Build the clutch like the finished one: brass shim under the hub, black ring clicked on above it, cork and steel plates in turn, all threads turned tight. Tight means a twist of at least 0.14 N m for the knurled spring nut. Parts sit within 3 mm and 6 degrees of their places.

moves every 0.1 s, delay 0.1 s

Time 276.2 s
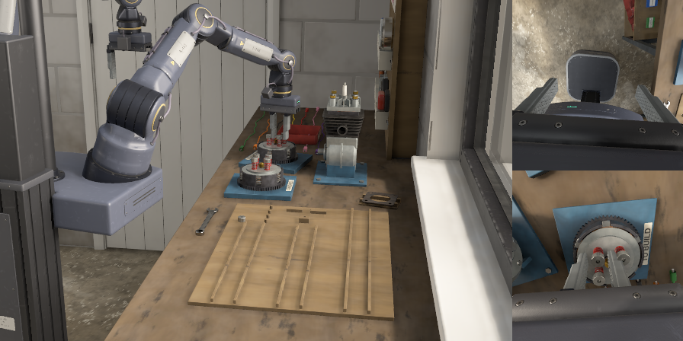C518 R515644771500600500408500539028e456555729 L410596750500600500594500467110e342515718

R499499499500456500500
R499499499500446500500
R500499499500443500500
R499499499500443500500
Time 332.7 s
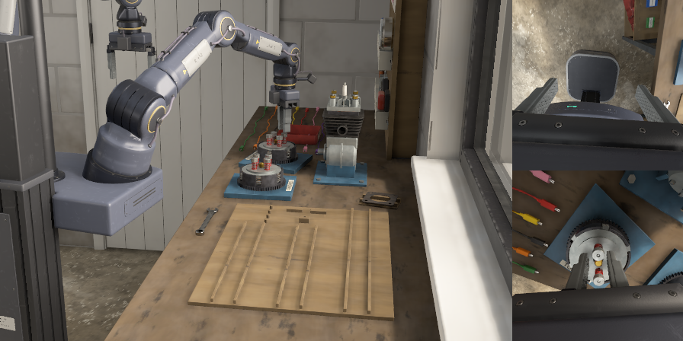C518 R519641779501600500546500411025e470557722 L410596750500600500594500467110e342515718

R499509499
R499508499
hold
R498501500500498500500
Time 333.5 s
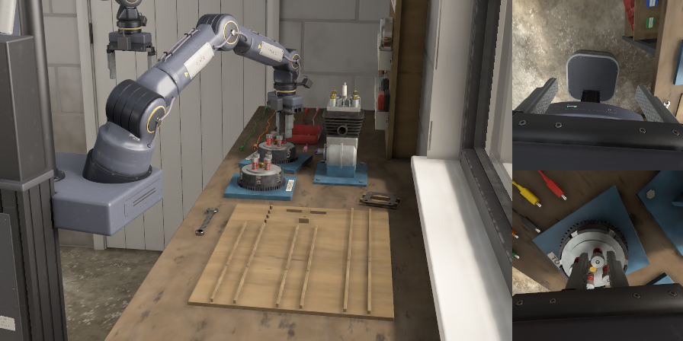C518 R519645779500600500571500429025e472559722 L410596750500600500594500467110e342515718

R498499500500499500500
hold
R499499499500500500475
hold
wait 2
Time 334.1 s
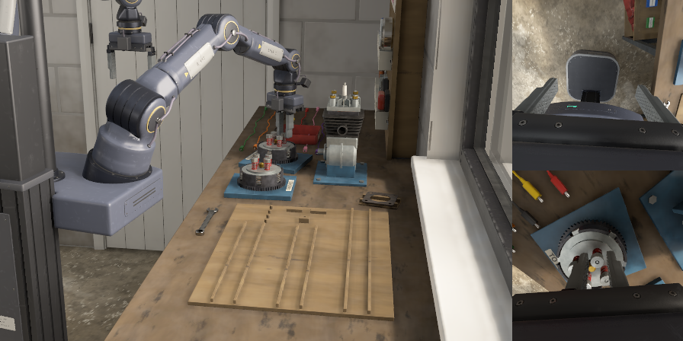C518 R519645779500600500573500432025e472559722 L410596750500600500594500467110e342515718

hold
hold
R499499499500503500500
R499499499500521500500
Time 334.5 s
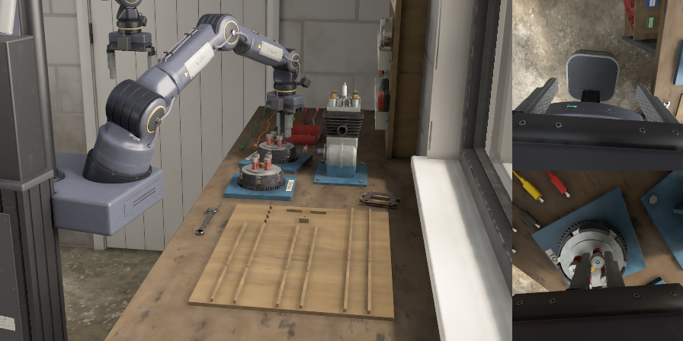C518 R519645779500600500573500431018e472559722 L410596750500600500594500467110e342515718

R499499499500541500500
R499499499500551500500
R499499499500552500500
R499499499500552500500
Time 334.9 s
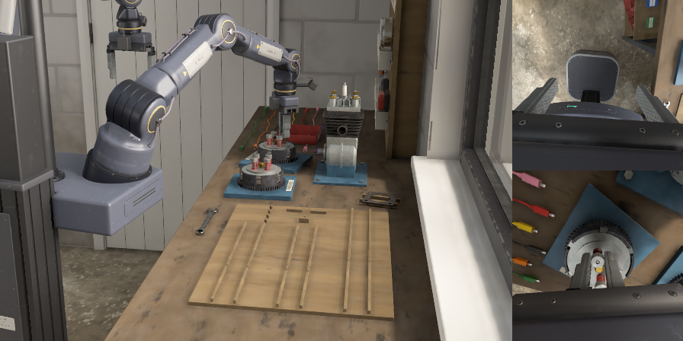C518 R519645779500600500522500403018e471559723 L410596750500600500594500467110e342515718

R499499499500551500500
R499499500500553500500
R499499500500553499500
R499499500501553499500
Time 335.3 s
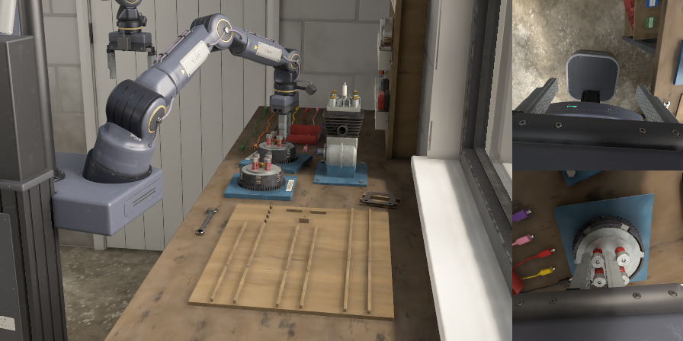C518 R519645779500600500450499414018e468560725 L410596750500600500594500467110e342515718

R499499500501553499500
R499499500501552500500
R499499500501552500500e492506508
R500499499500552500500
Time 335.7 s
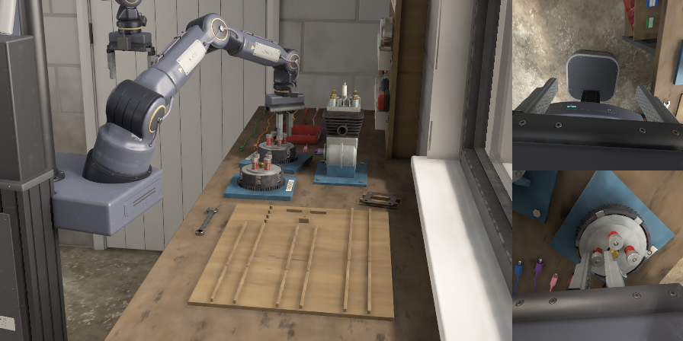C518 R519645779500600500404500473018e465561727 L410596750500600500594500467110e342515718

R500499499500551500500
R500499499500543500500
R500499499500532499500
R499499499500518499500
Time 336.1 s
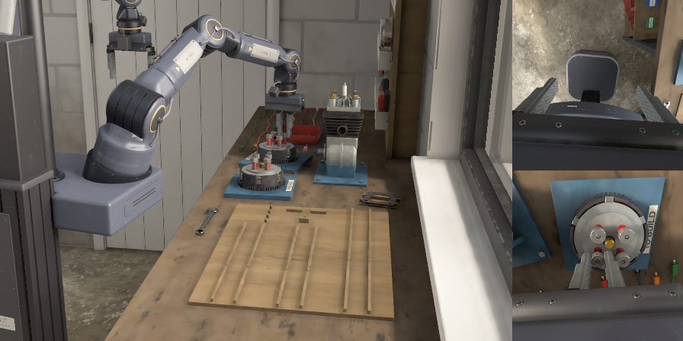C518 R519645779500600500407500538018e462562730 L410596750500600500594500467110e342515718

hold
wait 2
R499499499500500500510
R499499499500500500507
hold
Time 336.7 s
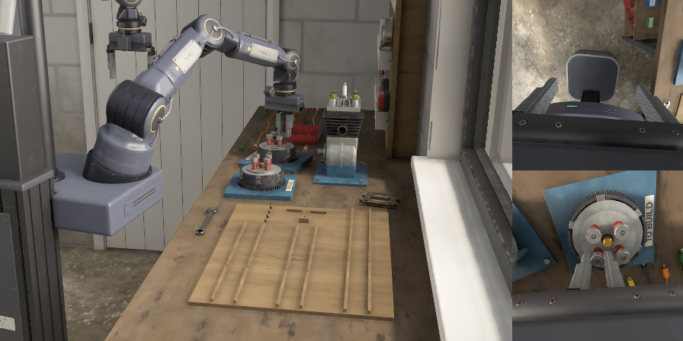C518 R519645779500600500412500547018e462562730 L410596750500600500594500467110e342515718

hold
hold
hold
R499494499
R499486499
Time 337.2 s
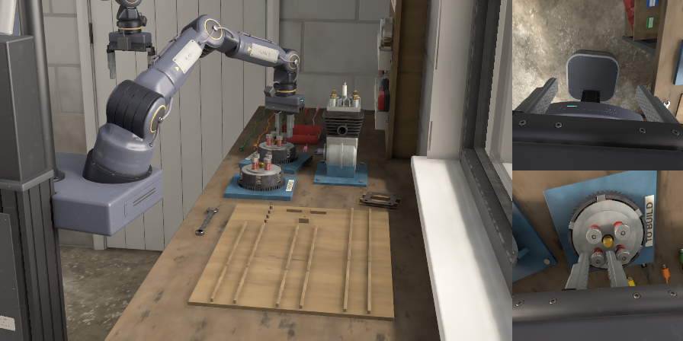C518 R519645779500600500412500547025e462562730 L410596750500600500594500467110e342515718

R498482499500489500500
R496484499500469500500
R494488498500455500500
R492492496500451500500
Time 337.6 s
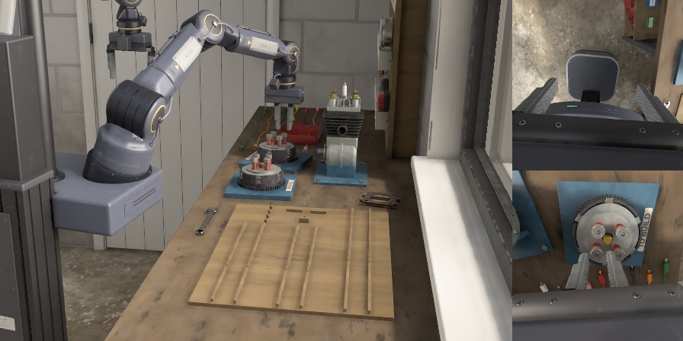C518 R518638779500600500402500520025e462559728 L410596750500600500594500467110e342515718

R490495496500450500500
R490497496500451500500
R490498496500450500500
R490498496500450500500
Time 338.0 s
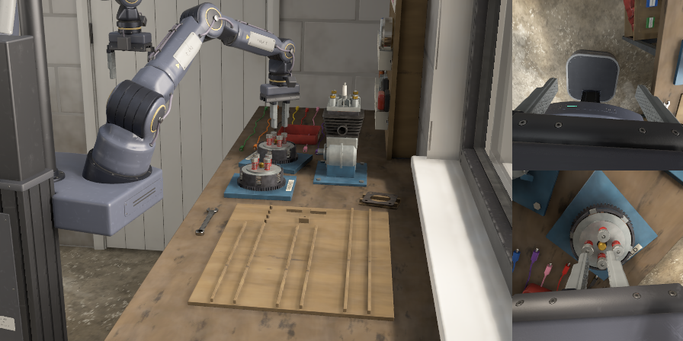C518 R515637777500600500414500449025e462553725 L410596750500600500594500467110e342515718

R489499496500450499500
R490500496500451499500
R490501496500450500500e501494495
R490503496500450500500e503495495
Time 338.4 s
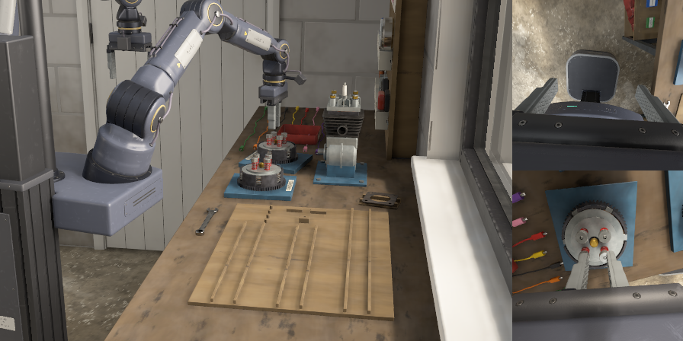C518 R511637776500600501471501404025e462549721 L410596750500600500594500467110e342515718

R491505497500450500500e505497495
R493507497499451500500e508500495
R495510497499461500500e508502497
R498510498500481500500e505504501
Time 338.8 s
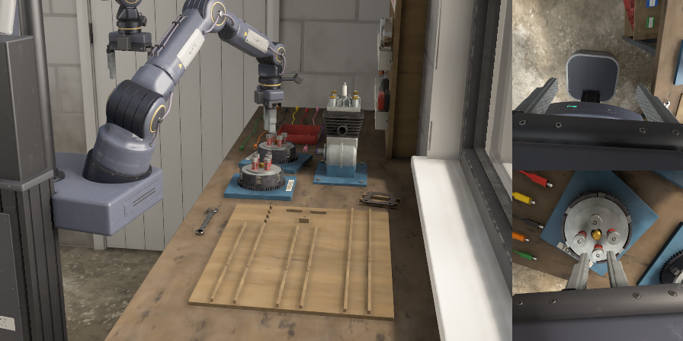C518 R508640775500600500541500409025e464547719 L410596750500600500594500467110e342515718

R499509499
R499509499500500500500
R499506499500500500500
R499502500
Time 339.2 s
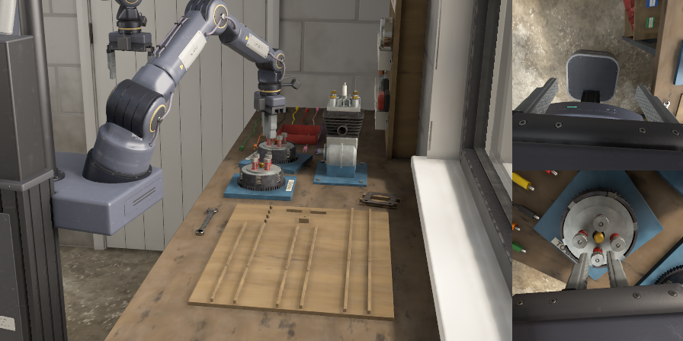C518 R507644775500600500549500413025e465548719 L410596750500600500594500467110e342515719

hold
hold
R499499499
R499499499500500500475
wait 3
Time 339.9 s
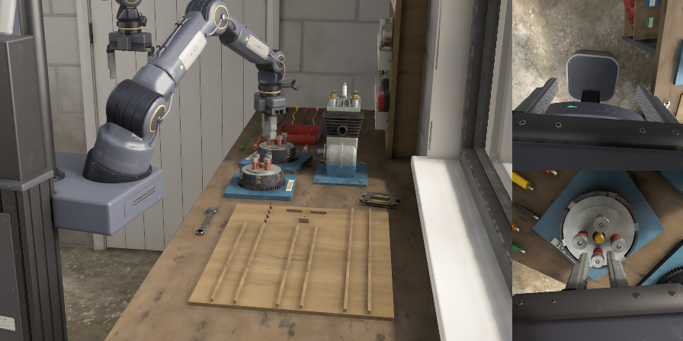C518 R507645775500600500550500413024e466549720 L410596750500600500594500467110e342515718

hold
hold
R499499499500512500500
R499499499500532500500
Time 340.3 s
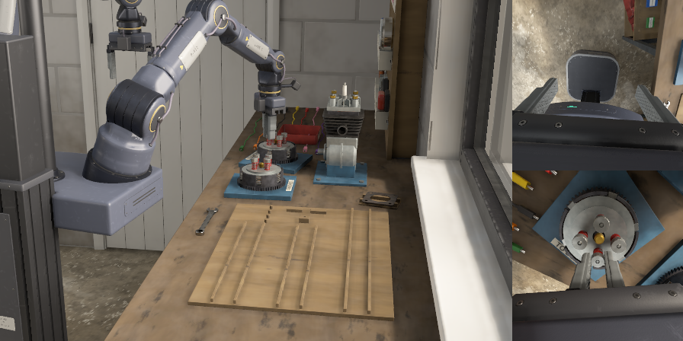C518 R507645775500600500548500412018e466549720 L410596750500600500594500467110e342515718

R499499499500547500500
R499499499500552499500
R499499499500552499500
R499499499500552500500
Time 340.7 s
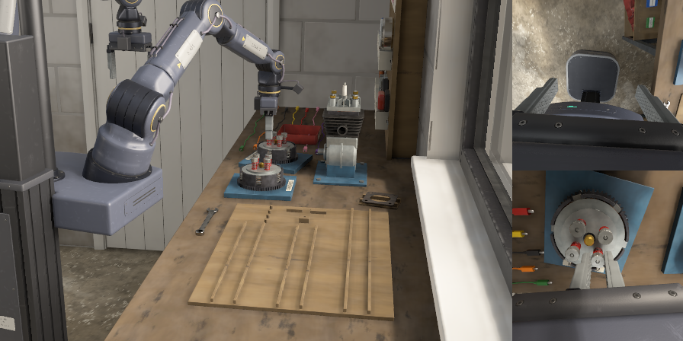C518 R507645775500600500483500401018e462549722 L410596750500600500594500467110e342515718

R499499499500552500500
R499499499500552500500
R499499499500552500500
R499499499500554500500
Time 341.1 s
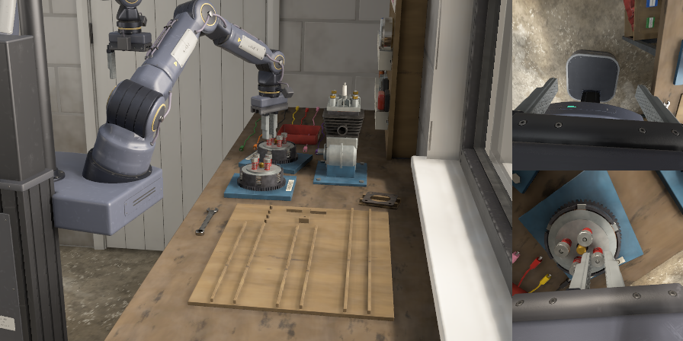C518 R507645775500600500420500440018e458550725 L410596750500600500594500467110e342515718

R499499500500553500500
R499499500500553500500
R499499500500548500500
R499499499500538499500
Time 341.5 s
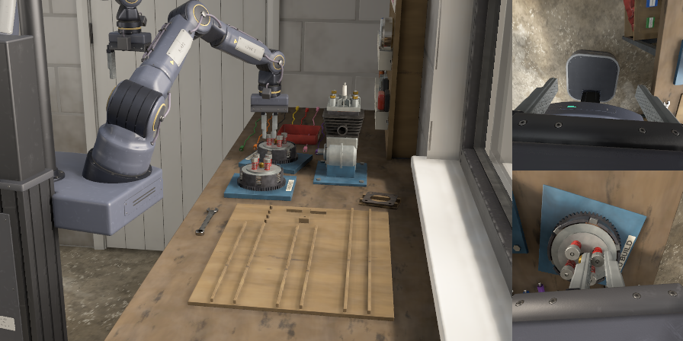C518 R507645775500600500401500512018e454553728 L410596750500600500594500467110e342515718

R499499499500525499500
R499499499500512500500
hold
hold
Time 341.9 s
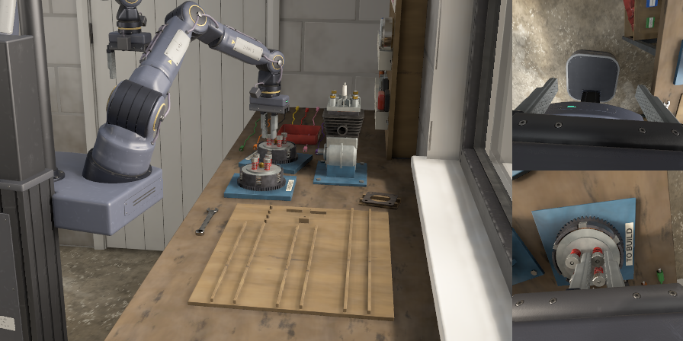C518 R507645775500600500409500541018e451554730 L410596750500600500594500467110e342515718

R499499499500500500510
R499499499500500500507
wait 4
R500498500
R500491499
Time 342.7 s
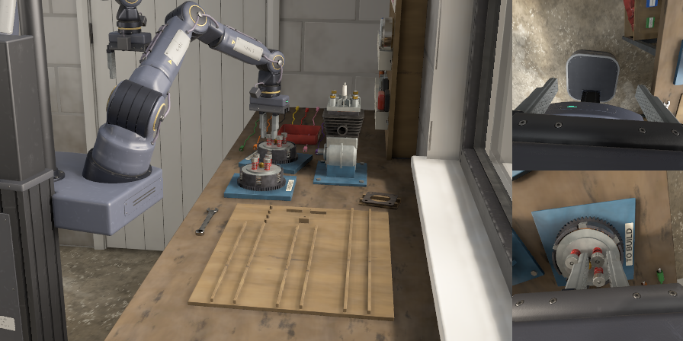C518 R507645775500600500409500541025e451554730 L410596750500600500594500467110e342515718

R499483499500496500500
R500482498500478500500
R502487498500459500500e506493493
R505492497500450500500e510495492
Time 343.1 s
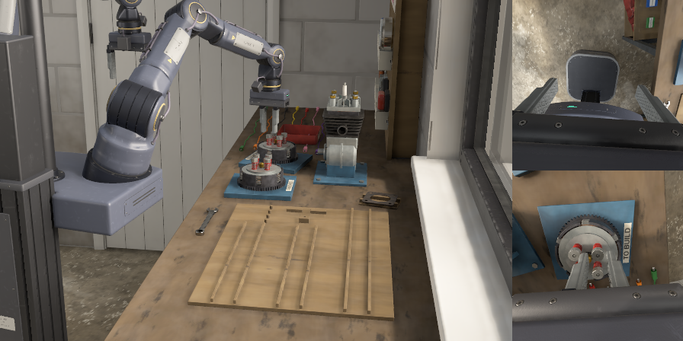C518 R507640775500600500404500529025e452551728 L410596750500600500594500467110e342515718

R506495496500447500500e512495491
R507496496501446500500e514496491
R507498496500447500500e514498491
R507499496500446500500
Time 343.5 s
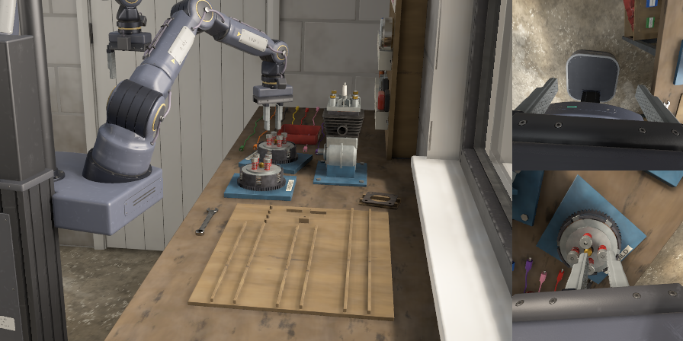C518 R510637774500600500410500456025e457548725 L410596750500600500594500467110e342515718

R507500495500446500500
R507501495500446500500
R505503496500448500500
R504505497500447500500
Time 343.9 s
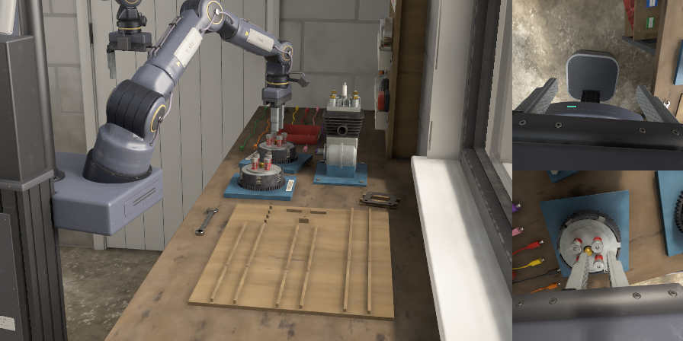C518 R514638772500600500468500405025e463548720 L410596750500600500594500467110e342515718

R503507497500450500500
R501509498500469500500
R500509499
R499509500
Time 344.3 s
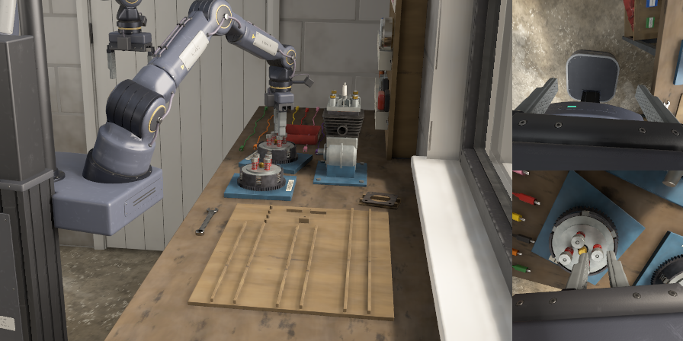C518 R515641771500600500532500405025e468549718 L410596750500600500594500467110e342515718

R499508500
R499505499
hold
hold
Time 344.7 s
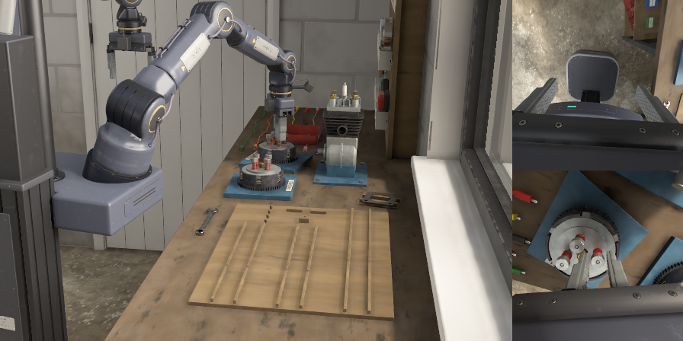C518 R515645771500600500533500406025e469551719 L410596750500600500594500467110e342515718

hold
R499499499500499500475
hold
hold
hold
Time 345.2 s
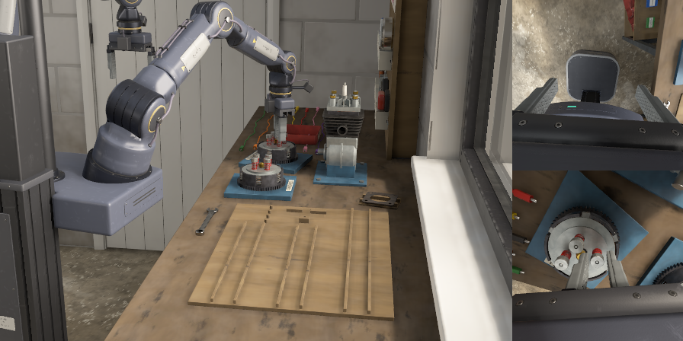C518 R515645771500600500534500406025e469551719 L410596750500600500594500467110e342515718

hold
hold
R499498499501512499500
R499499499501532499500
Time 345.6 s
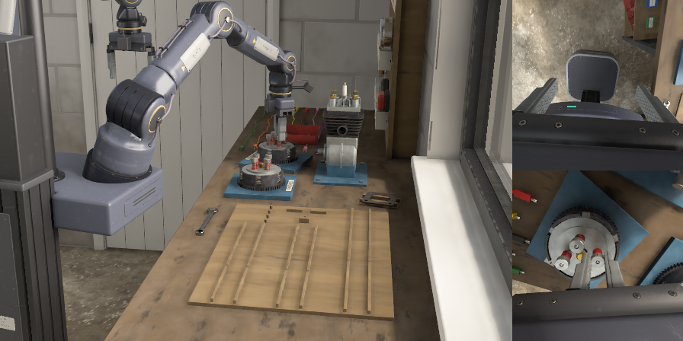C518 R515645771500600500534500406018e469551719 L410596750500600500594500467110e342515718

R499499499500545500500
R499499500500550500500
R499499500500550500500
R499499500500552500500
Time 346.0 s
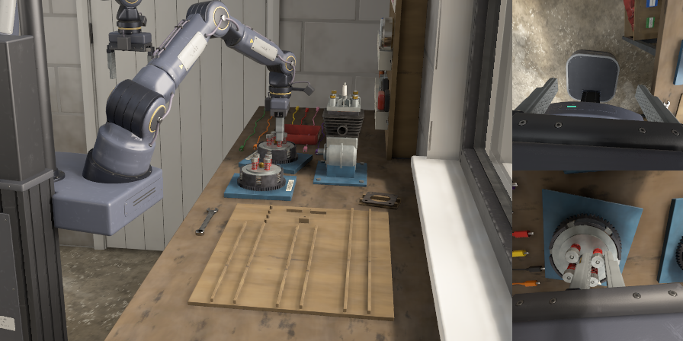C518 R515645771500600500478500402018e466551721 L410596750500600500594500467110e342515718

R499499500500545500500
R499499500500536500500
R499499500501525499500
R499499499501511499500
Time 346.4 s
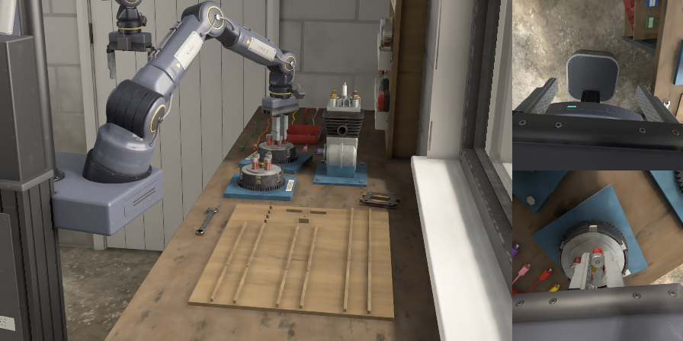C518 R515645771500600500423499436018e462552724 L410596750500600500594500467110e342515718

hold
hold
R499499499500505500500
R499499499500510500500e496504505
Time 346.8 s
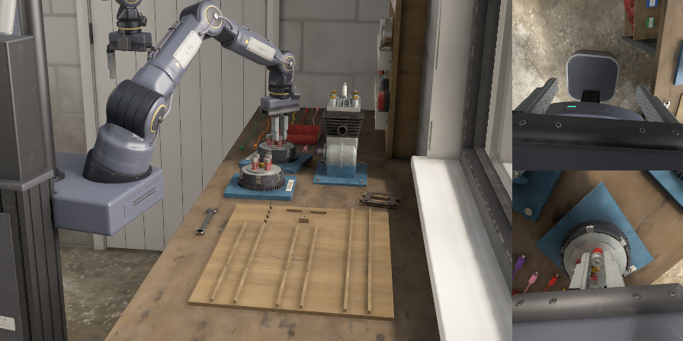C518 R515645771500600501417501444018e462552724 L410596750500600500594500467110e342515718

R499499500500508500500
hold
hold
R499499499500506500500
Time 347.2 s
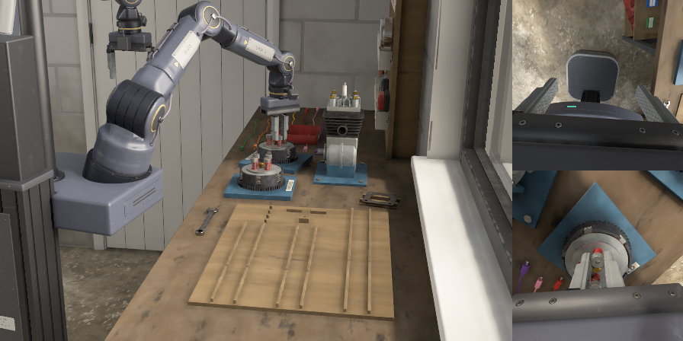C518 R515645771500600500412500453018e460553725 L410596750500600500594500467110e342515718

R499499499500510500500
R499499499500508500500
hold
hold
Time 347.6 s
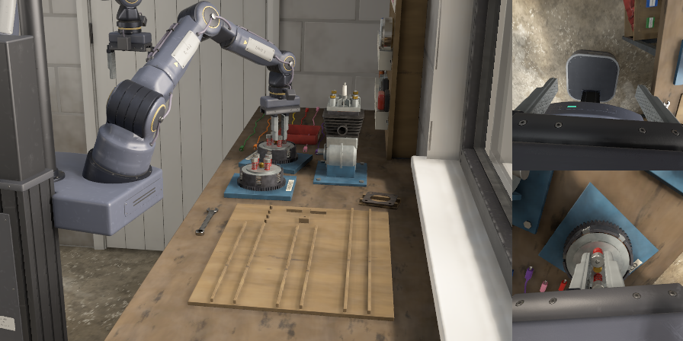C518 R515645771500600500408500461018e460553726 L410596750500600500594500467110e342515718

R500499499500506500500
R500499499500511500500
R499499499500509500500
hold
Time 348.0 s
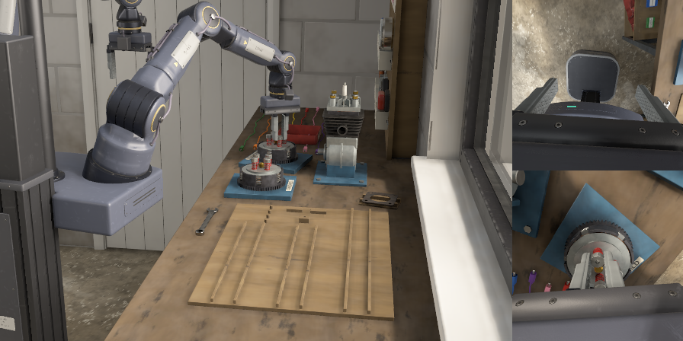C518 R515645771500600500405500468018e460553726 L410596750500600500594500467110e342515718

hold
R499499500500506500500
R499499500500510500500
R499499500500508499500
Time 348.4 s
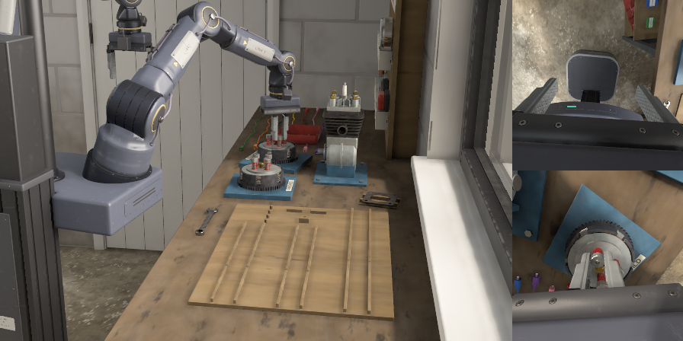C518 R515645771500600500403500474018e460553726 L410596750500600500594500467110e342515718

hold
hold
R500499499500506500500
R500499499500511500500
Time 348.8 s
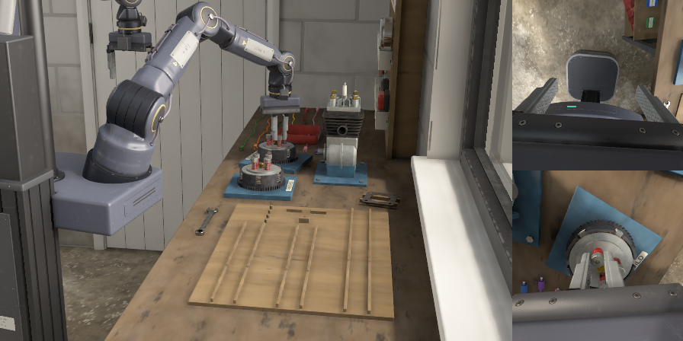C518 R515645771500600500402500480018e459554727 L410596750500600500594500467110e342515718

R500499499500509500500
hold
hold
R499499499500506500500
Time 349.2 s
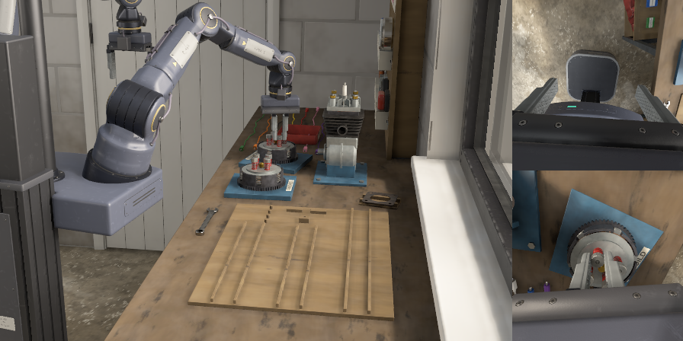C518 R515645771500600500400500490018e459554727 L410596750500600500594500467110e342515718

R499499499500511500500
R499498499500509500500
hold
hold
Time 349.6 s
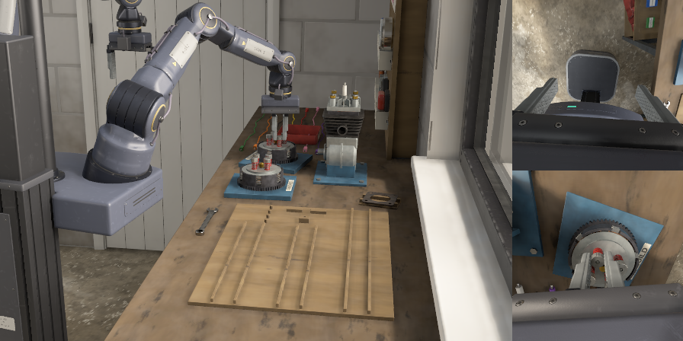C518 R515645771500600500400500500018e458554727 L410596750500600500594500467110e342515718

hold
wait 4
R500498499501506499500
R500498499501510499500
R500498499500508500500
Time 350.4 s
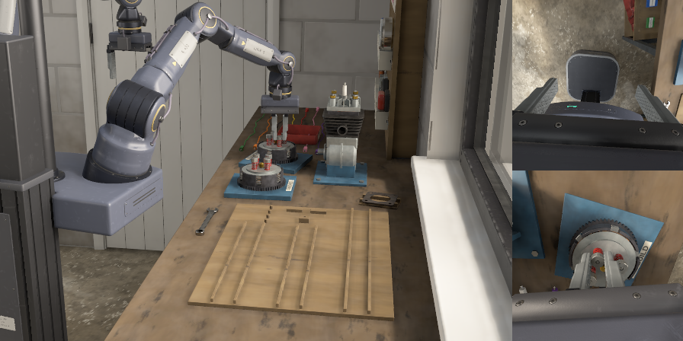C518 R515645771500600500400500506018e458554727 L410596750500600500594500467110e342515718

hold
hold
R499498499500506499500
R499498499500511499500
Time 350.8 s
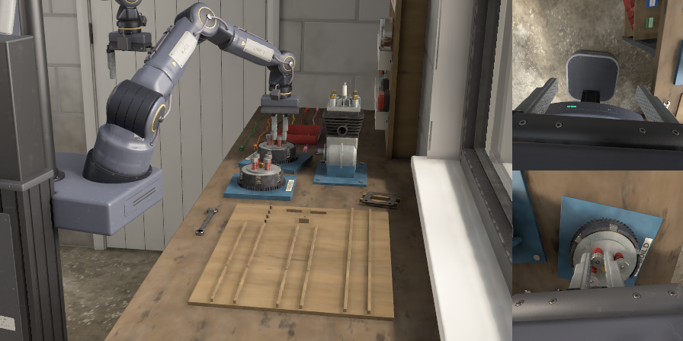C518 R515645771500600500401500511018e458554728 L410596750500600500594500467110e342515718

R499498499500509500500
hold
hold
R500498500500500500510
R500498500500500500507
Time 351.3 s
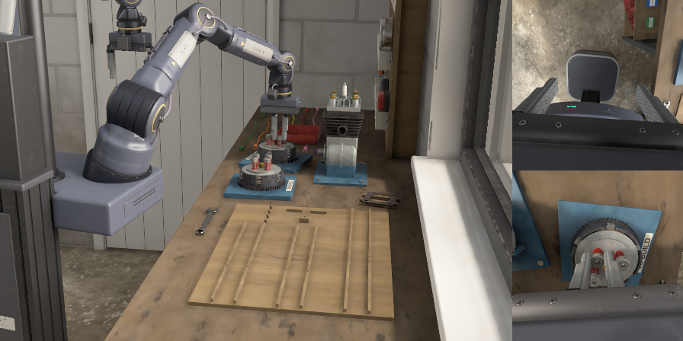C518 R515645771500600500402500521018e457555728 L410596750500600500594500467110e342515718

hold
R499498499
R499498499
R499491499
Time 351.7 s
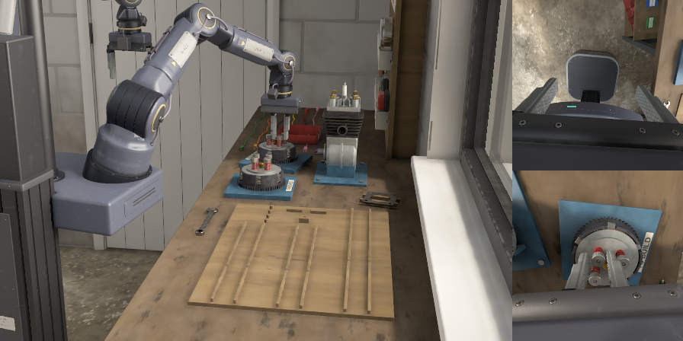C518 R515644771500600500402500521025e457555728 L410596750500600500594500467110e342515718

R499483500500496500500
R497480503500478499500
R496484506500459500500
R495490509500449500500
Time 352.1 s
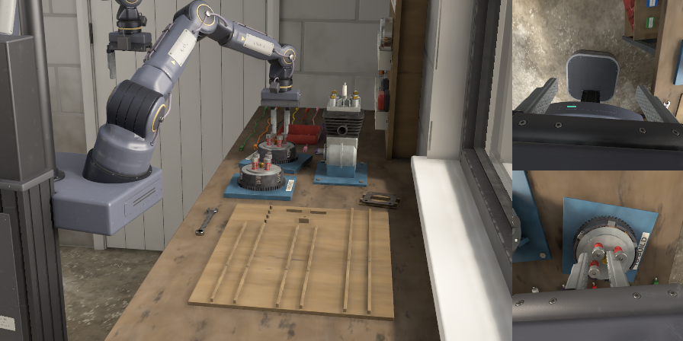C518 R515639772500600500400500508025e457552726 L410596750500600500594500467110e342515718

R495495511500447500500
R494498512500447500500
R495499512500447500500
R495500512500447500500
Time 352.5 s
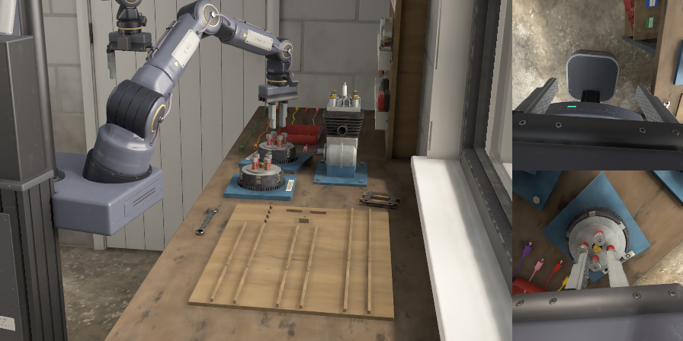C518 R513637776500600500423500437025e460551725 L410596750500600500594500467110e342515718

R495503511500448500500
R495507510500448500500e505509503
R496511507500451500500
R497511504501468500500
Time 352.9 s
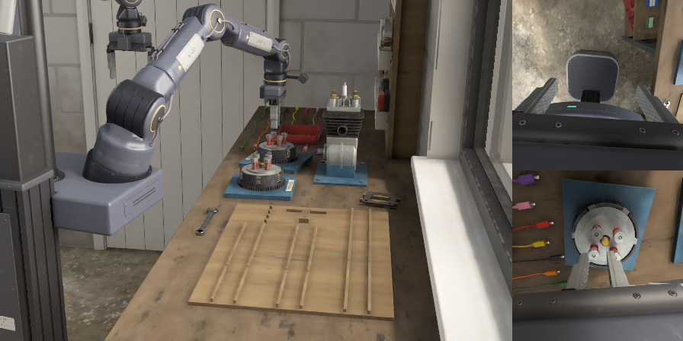C518 R512638781500600500488500401025e463554725 L410596750500600500594500467110e342515718

R498510501
R499509499500498500500
R499508499
R499504499
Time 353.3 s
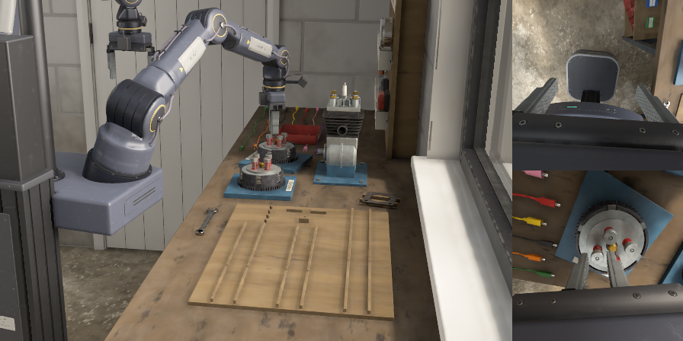C518 R511643783500600500517500402025e465556725 L410596750500600500594500467110e342515718

hold
hold
hold
R499499500500501500475
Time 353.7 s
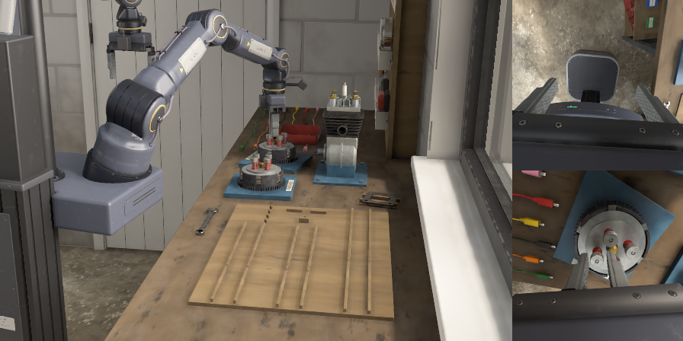C518 R511644782500600500517500402025e465557726 L410596750500600500594500467110e342515718

hold
hold
hold
hold
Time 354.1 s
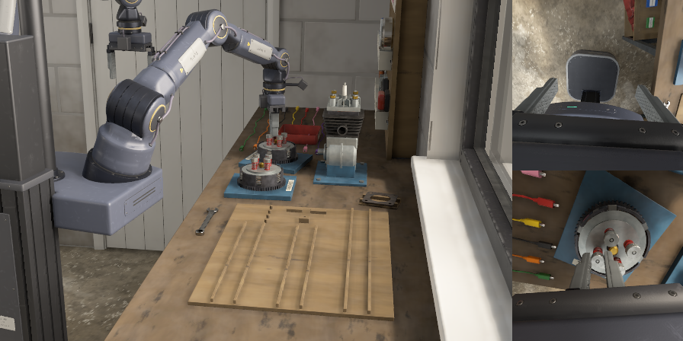C518 R511645783500600500516500401018e465557726 L410596750500600500594500467110e342515718

hold
R499499499500512500500
R499499499500533500500
R499499499500548500500
R499499499500555500500
